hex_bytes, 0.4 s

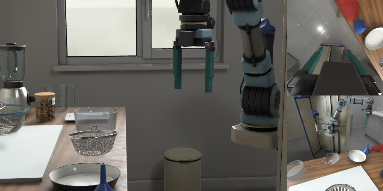R 120 171 1163, 0 100 0, -76 0 65, 80. Camera 1267, 0 17 99, 100 1 0

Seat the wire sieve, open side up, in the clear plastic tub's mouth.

7988DC8247FF7FB7C9000
